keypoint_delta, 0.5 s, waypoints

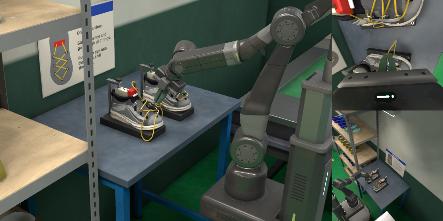R -8 747 1643, -38 89 26, 74 46 -49, 4. Base. Camera 859, 1 44 90, 100 -3 0

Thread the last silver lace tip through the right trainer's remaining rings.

R494502495503501499496497503 B500500500
